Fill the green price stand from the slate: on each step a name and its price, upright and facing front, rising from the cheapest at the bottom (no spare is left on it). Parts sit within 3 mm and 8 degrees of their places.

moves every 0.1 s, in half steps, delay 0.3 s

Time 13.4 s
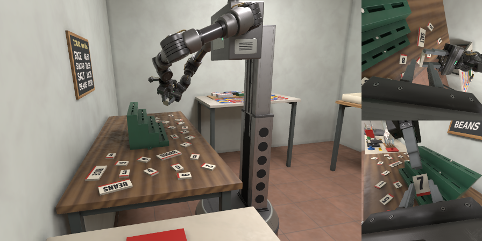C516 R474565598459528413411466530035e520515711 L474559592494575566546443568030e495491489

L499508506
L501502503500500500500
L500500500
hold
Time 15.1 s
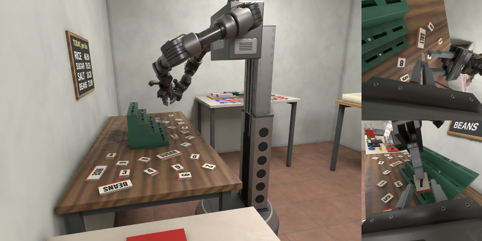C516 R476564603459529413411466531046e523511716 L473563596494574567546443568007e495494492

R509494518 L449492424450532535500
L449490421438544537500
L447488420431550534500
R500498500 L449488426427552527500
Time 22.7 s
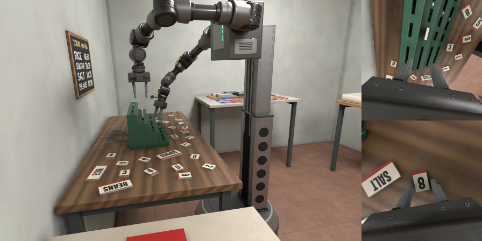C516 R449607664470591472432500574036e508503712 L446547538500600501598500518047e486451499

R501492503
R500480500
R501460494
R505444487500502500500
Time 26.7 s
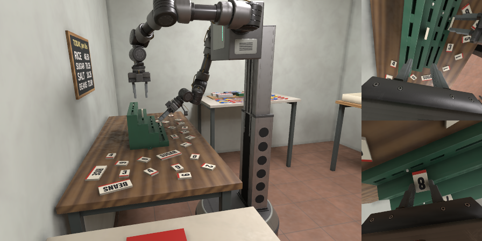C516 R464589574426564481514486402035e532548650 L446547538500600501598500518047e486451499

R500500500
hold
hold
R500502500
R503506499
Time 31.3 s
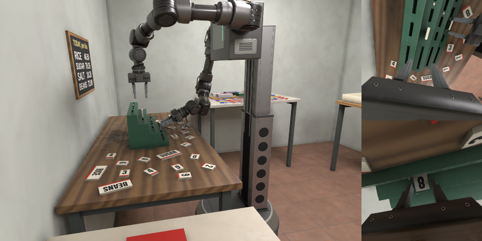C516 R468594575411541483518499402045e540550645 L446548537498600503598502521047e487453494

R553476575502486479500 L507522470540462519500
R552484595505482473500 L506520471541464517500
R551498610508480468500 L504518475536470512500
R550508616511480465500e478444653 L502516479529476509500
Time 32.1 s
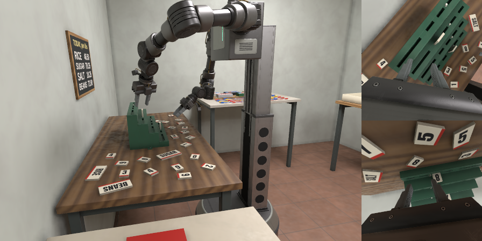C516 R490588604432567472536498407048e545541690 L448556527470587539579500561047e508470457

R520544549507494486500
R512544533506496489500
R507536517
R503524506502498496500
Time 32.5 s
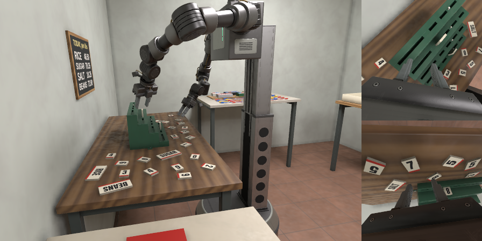C516 R496595621446579473544500410048e541529706 L448557526468585541578499563047e509471456

hold
hold
hold
R500514500
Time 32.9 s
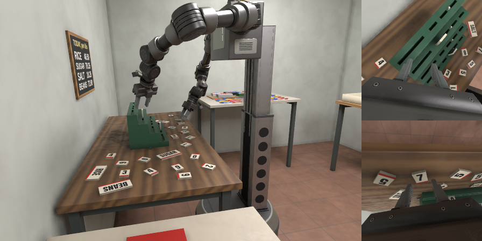C516 R498602624449582474546500411048e541528707 L448557525468585541578499563047e509471456

R502526501
R502528501e498508490
R500520500500500500479e497506492
R498510499e498504495
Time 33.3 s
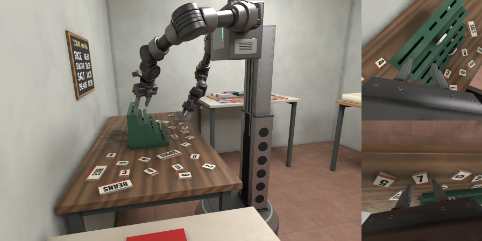C516 R498604624449582474546500411048e541529706 L448557525468585541578499563047e509471456

Re499502497
R501502503
R501500503
R501492503
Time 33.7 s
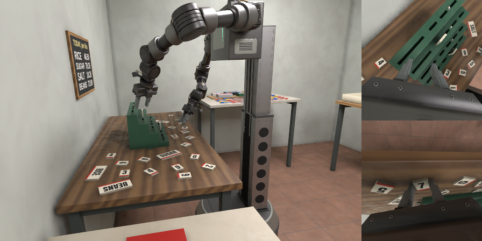C516 R498607624449582474546500411035e541530706 L448557525468585541578499563047e509471456

R500480500500500500490
R497460496
R495440493501500503500
R487420482504494505500
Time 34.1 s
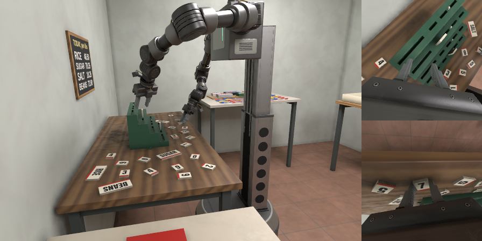C516 R498606624449582474546500411035e541529706 L448557525468585541578499563047e509471456

R477404470511486506500e469494495
R466396457519472510500e451498481
R459396449527460514500e446508465
R454404445532450517500e440510455
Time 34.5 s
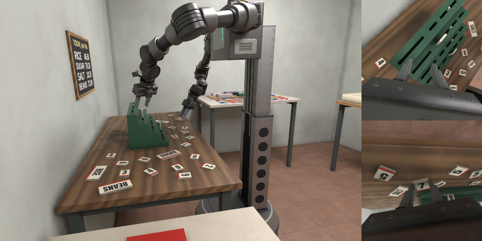C516 R496593622449582474548503413035e538528707 L448557526468585541578499563047e509471456

R452408441536446521500e446518444
R453418444538444522500e456524434
R456428446539446520500e458524426
R452436445539444520500e448516423
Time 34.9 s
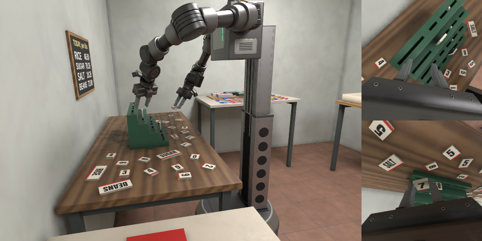C516 R488572611448581475570524433035e526529699 L448557525468585541578499563047e509471456

R450442445541442521500e454514420
R451448443542442520500e460514421
R451450443543442520500
R451456443543442520500
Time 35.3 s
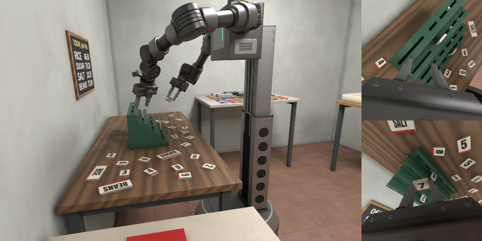C516 R478558600446581476584548474035e517534683 L448557525468585541578499563047e509471456

R450462445543442520500
R449466442543440520500
R447470441543440520500
R446476440545440521500
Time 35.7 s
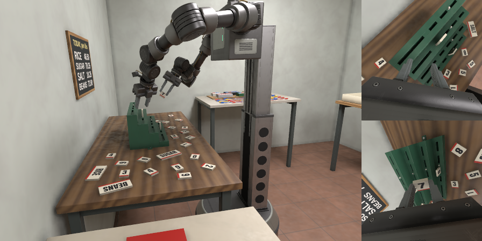C516 R468548588444580478576560525035e510535666 L448557525468585541578499563047e509471456

R444482439545440521500
R440490437546440520500
R435498434548438521500
R431508434546440520500
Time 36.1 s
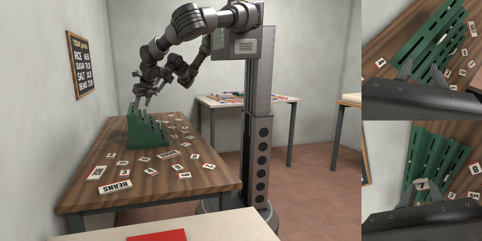C516 R457542576442579479547553570035e507535650 L448557525468585541578499563047e509471456

R429520433544444519500
R433530442533456515500
R441536453523470512500
R453538469511484506500
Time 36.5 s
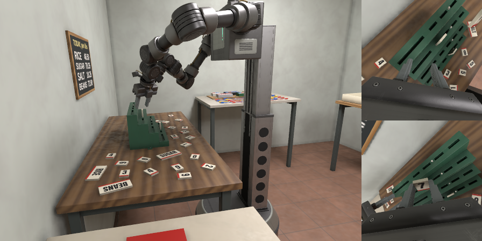C516 R444543562441578480506528596035e506534633 L448557525468585541578499563047e509471456

R465532481
R478524491
R486516497
R493508501
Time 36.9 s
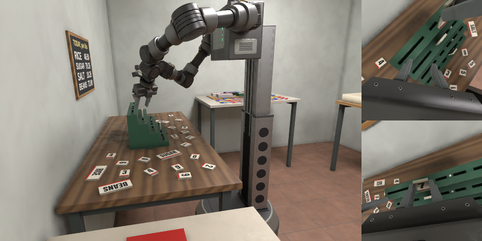C516 R432550553440578481486513598035e505531626 L448557525468585541578499563047e509471456

hold
R502500501502500501500
hold
hold
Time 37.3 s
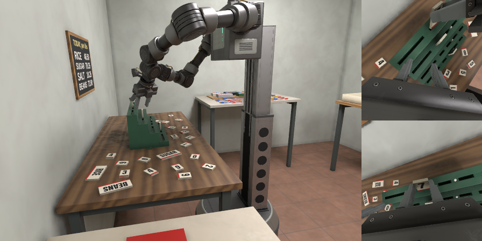C516 R429553553440577480486514598035e505531625 L448557525468585541578499563047e509471456

hold
R500504500
R500508500
R499510502499500502500
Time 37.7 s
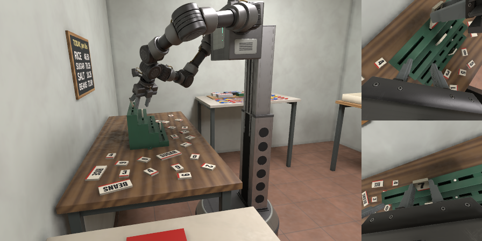C516 R430553553440577481486513598035e505531625 L448557525468585541578499563047e509471456

R496508503
R495508504
R495506504499500502500e506504501
R498504504499500506500e504506509
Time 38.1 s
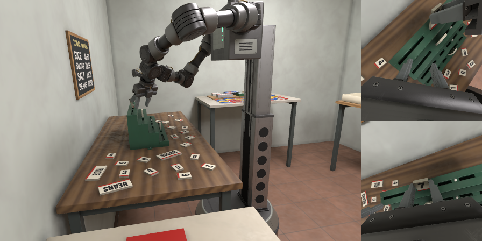C516 R429555553439577481486513598035e505531626 L448557525468585541578499563047e509471456

R501502503500500513500
R503504504501500516500
R505504503501498519500
R505506503502498517500
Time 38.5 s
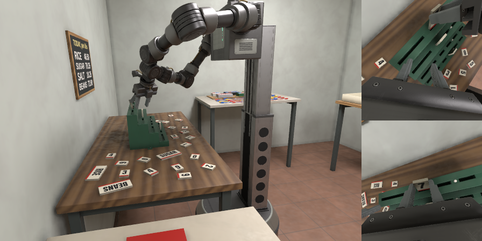C516 R429556553436574480485513598035e505532628 L448557525468585541578499563047e509471456

R505506498505498516500
R505506498507500517500
R505506498509500518500
R505504498508500515500
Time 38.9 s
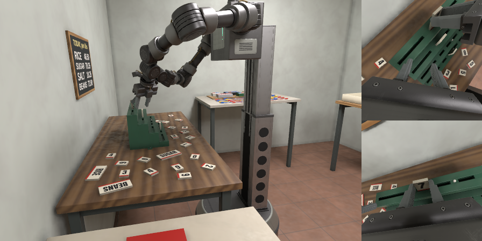C516 R430557554427566481483509598035e501530634 L448557526468585541578499563047e509471456

R504504497508500511500
R503504499505500507510
hold
hold
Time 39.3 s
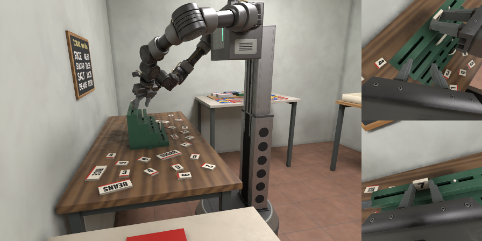C516 R431558553420558485482501598035e495525634 L448557525468585541578499563047e509471456

hold
hold
hold
hold
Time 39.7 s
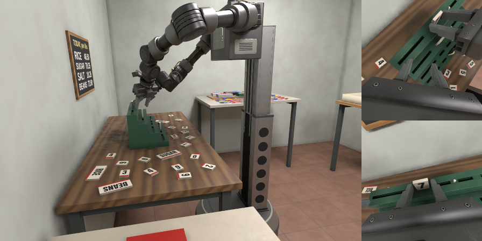C516 R431558553419557485482500598045e495524634 L448557525468585541578499563047e509471456

hold
hold
R508496502 L507502495501498498500
R518490505 L516504486501494498500
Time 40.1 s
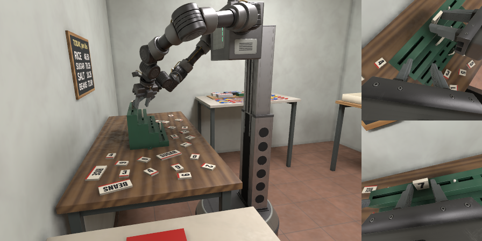C516 R431558553419557485482500598045e495524634 L448557525468585541578499563047e509471456

R535478511 L531508476505484494500
R548468521 L543510466511470488500
R549460548 L555516454517452480500
R542458579500500500503 L561518448522438475500
R525460608 L564520446526430473500
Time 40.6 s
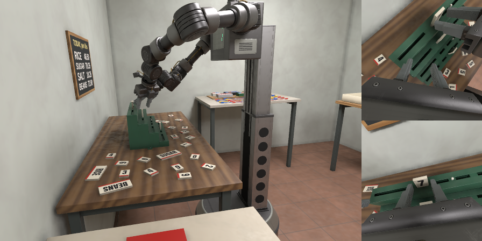C516 R436555555419557485482500598045e491521637 L452558522468585541573495569047e514473451

R513462622 L564520446526426471500
R504468617e475440600 L565520444529424470500
R500474604 L567522445531422471500
R497480584 L566524442531422471500
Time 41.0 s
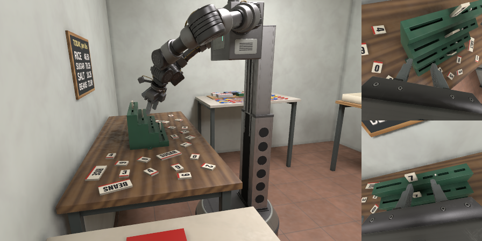C516 R443547571419557484481501598048e481508656 L465562511465585539533472590047e529477440

R496486563 L565524444531422471500
R496490543 L564524443533422472500e576500472
R497496528 L563524445533422472500e572494474
R498498512 L563526445535422471500e570492478
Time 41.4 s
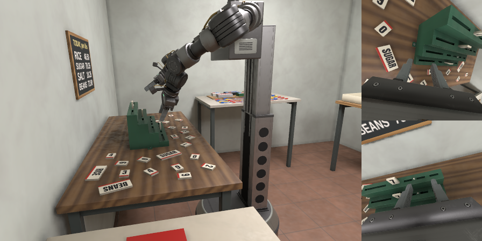C516 R444542591419557484482501598048e481501672 L478566500462584537475452584047e545479432

R498498504 L563528445534422473500
L564528443534424473500
L564528443536424474500
L564530443536424474500
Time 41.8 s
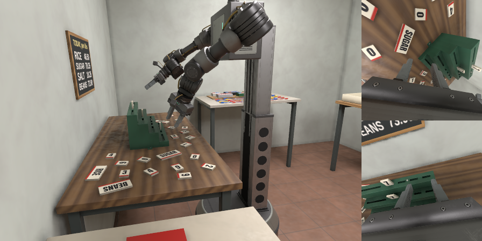C516 R443541596420557485482501598048e482501676 L491571488458584535427446543047e560478427

L564534443535424476500
L564538443537424477500
L566540439537424477500
L564546439537428477500
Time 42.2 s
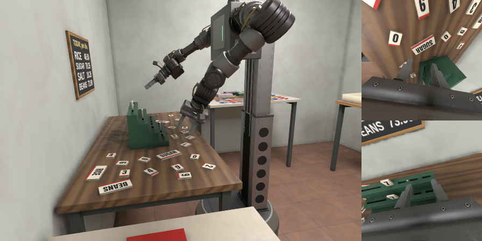C516 R443541596419557485482500598048e482501676 L504578476456583533410459484047e573476425

L565552437536432478500
L557556442531444484500
L548556451522458489500
L533554463513476493500
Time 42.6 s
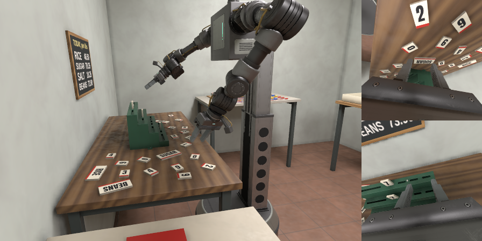C516 R443541596419557485482500598048e482501676 L517587464453582531428484432047e579476425

L520548474505488496500
L507534486
L504522493e487516504
hold
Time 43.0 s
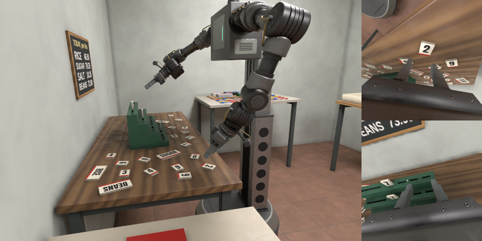C516 R443541596419557485482500598048e482501676 L526598454451582530447500415047e579482426

hold
L500500500
hold
hold
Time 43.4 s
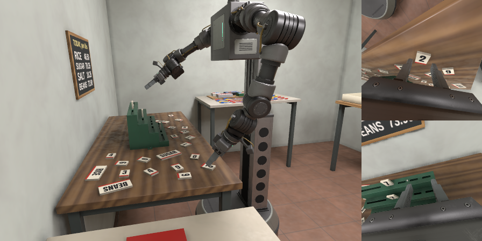C516 R443541596419557485482500598048e482501676 L527602453451582529448500414047e578484427

L499512502
L499524502502502501500
L499526502
L499522502500500500480
hold
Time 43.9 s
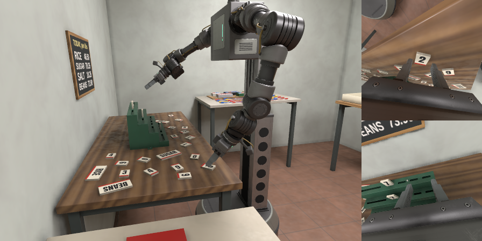C516 R443541596419557485482500598048e482501676 L527604453451582530448500415047e577486428

hold
hold
hold
hold
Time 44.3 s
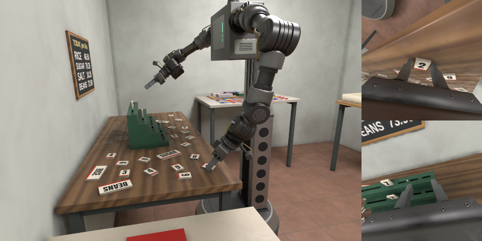C516 R443541596419557485482500598048e482501676 L526607453451582530448500415035e576488429

hold
L502492501500500500490
L503480504
L501462512
L497448523499502502500
L488440548495508504500
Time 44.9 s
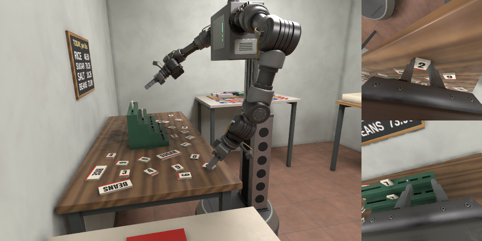C516 R443541596419557485482500598048e482501676 L527605453451582530448500415035e576487428

L477440574489516508500
L468446596478526511500
L460452610472534515500
L458462616467540516500
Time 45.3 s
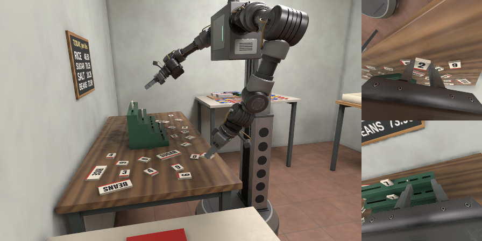C516 R443541596419557485482500598048e482501676 L525594462450582529444495418035e579479426

L455468616463544519500e451540513
L454474614461546518500
L451476615459548519500
L451482615457550518500
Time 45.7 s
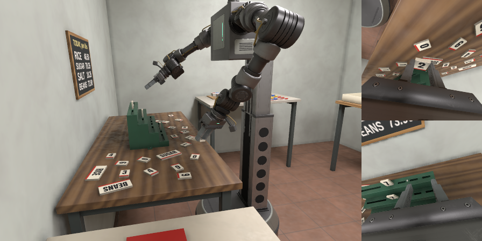C516 R443541596419557485482500598048e482501676 L516586485448582524426471439035e574484427

L451484615457550518500
L450486616456550515500e414584566
L450488616454550514500e407582578
L449490611454548514500e408578590
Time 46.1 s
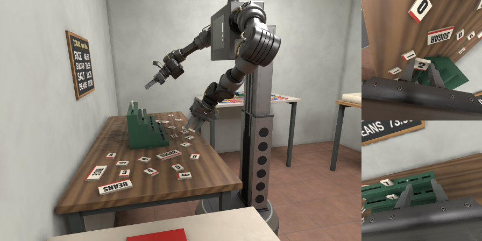C516 R443541596419557485482500598048e482501676 L506582509445581518417448480035e559499435

L448492613452548513500
L449496611451548511500
L445496614452548509500
L442498614452548509500
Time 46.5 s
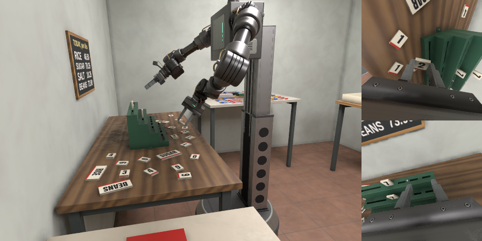C516 R443541596419557485482500598048e482501676 L496580532442581511424441527035e540515453

L446502612453548507500
L442504612453548507500
L443512610454544505500
L438516605457540505500
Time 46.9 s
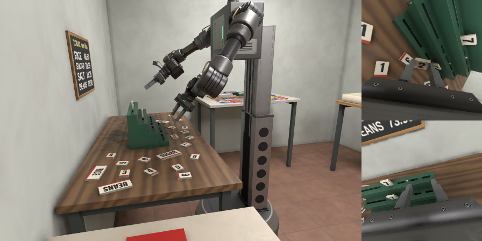C516 R443541596419557485482500598048e482501676 L484579556439579504444453569035e528526477

L436520600461538502500
L442524585470530500500
L449528563481520501500
L459528540491510500500
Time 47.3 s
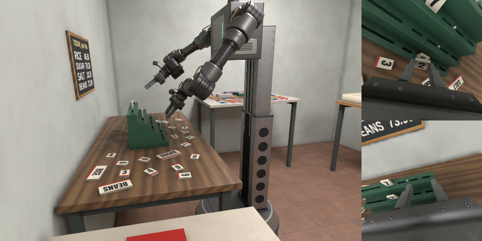C516 R443541596419557485482500598048e482501676 L472582578437578497469478593035e521531503

L468528522
L479524509
L488516501
L494508499
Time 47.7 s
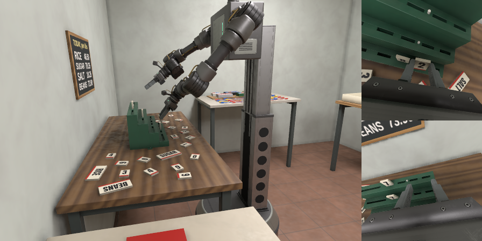C516 R443541596419557485482500598048e482501676 L463588588437578496478487597035e517530516

hold
L500500500
hold
hold
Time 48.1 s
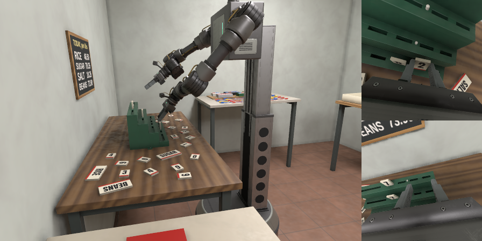C516 R443541596419557485482500598048e482501676 L461590588437577496478487597035e517530517

L500502500
L499506502
L499508502
L498508499
L496506495499500502500
L497506494500500504500
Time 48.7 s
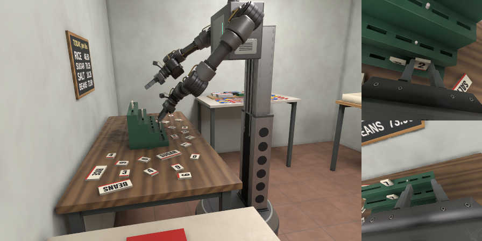C516 R443541596419557485482500598048e482501676 L461591588437578496478487597035e517530518

L500504496498502508500
L505504498495502513500
L507504499493500514500
L506504501492500516500
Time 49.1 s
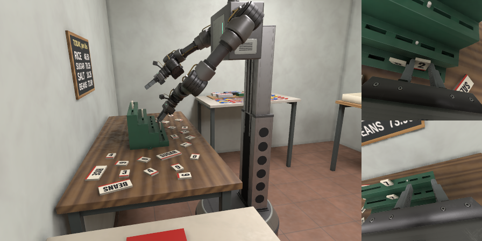C516 R443541596419557485482500598048e482501676 L460593587435576496479487597035e515529517

L506506501490500515500
L505504503488502514500
L505504503487500511500
L504504505487500511500
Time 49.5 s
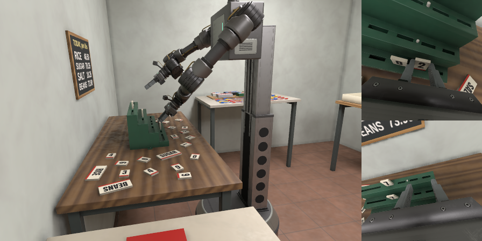C516 R443541596419557485482500598048e482501676 L462594588426567492481490598035e511525521

L504506505487500511500
L503506504488502510510
hold
L502500501497500501500
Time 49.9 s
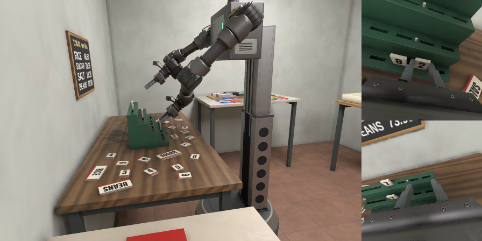C516 R443541596419557485482500598048e482501676 L462595588421560487481497598035e511523528

hold
hold
L500500500
hold
